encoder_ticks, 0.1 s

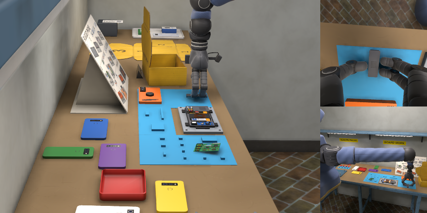R joints 93 58 -120 75 -64 8 2, 787 -653 8, 0 1 -100, -27 96 1, 29, tips 0 -27 158, 15 25 160, -15 25 160. Torso joints 744. Base. Camera 514 1229 622, 20 -92 -33, -97 -22 3
3111,2711,686,2900,1317,2145,2074,29,0,-27,158,15,25,160,-15,25,160,744,0,0,2048

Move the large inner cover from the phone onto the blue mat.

3118,2713,688,2904,1309,2145,2074,29,0,-27,158,15,25,160,-15,25,160,744,0,0,2048
